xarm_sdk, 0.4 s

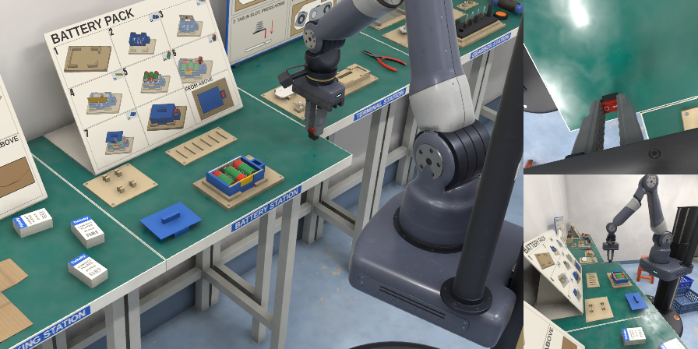R 410 -146 50, 0 0 -100, 97 -26 0, 17. Camera -287 1306 1081, 40 -70 -59, -85 -53 6
arm.set_servo_cartesian([410.0, -146.4, 50.1, -179.8, 0.0, 75.1])
arm.set_gripper_position(129)

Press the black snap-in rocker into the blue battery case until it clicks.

arm.set_servo_cartesian([431.4, -68.6, 80.4, -179.9, 0.2, 76.0])
arm.set_gripper_position(61)
